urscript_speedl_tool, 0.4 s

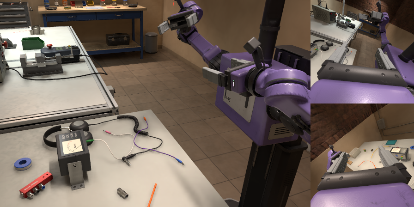R 68 163 914, -37 7 -93, -87 32 37, 94. L 184 233 690, -42 10 90, 89 -14 43, 85. Base. Camera 610, 1 45 90, 100 -2 0

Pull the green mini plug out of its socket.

speedl(in_tool([0.000, 0.000, 0.000, 0.00, 0.00, 0.00]), a=5) # right
rq_move(0) # right
speedl(in_tool([-0.068, -0.138, 0.124, 0.55, -0.30, -0.31]), a=5) # left
rq_move(52) # left
set_base([0.000, 0.000, 0.000])
